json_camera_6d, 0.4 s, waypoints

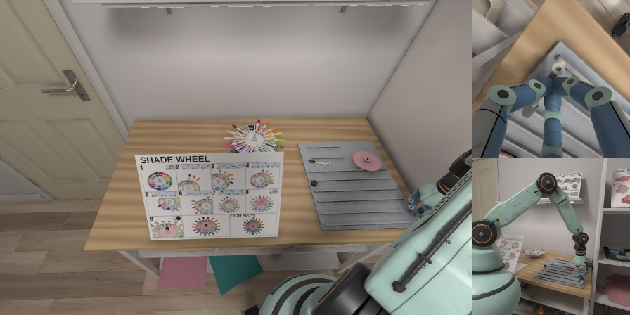R 610 181 735, 9 62 78, -97 22 -6, 0, tips 0 -7 147, 5 5 147, -5 5 146. Base. Camera 741, 0 -62 -78
{"arm": {"position": [0.610, 0.181, 0.735], "rotation": [0.209, 0.758, -0.618, -0.974, 0.217, -0.065], "gripper": 0.000, "thumb": [0.000, -0.007, 0.147], "index": [0.005, 0.005, 0.147], "middle": [-0.005, 0.005, 0.146]}, "base": [0.000, 0.000, 0.000]}

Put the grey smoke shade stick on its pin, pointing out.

{"arm": {"position": [0.549, 0.101, 0.746], "rotation": [0.247, 0.751, -0.613, -0.965, 0.248, -0.086], "gripper": 0.039, "thumb": [0.000, 0.021, 0.127], "index": [-0.027, -0.015, 0.116], "middle": [0.027, -0.015, 0.116]}, "base": [0.000, 0.000, 0.000]}
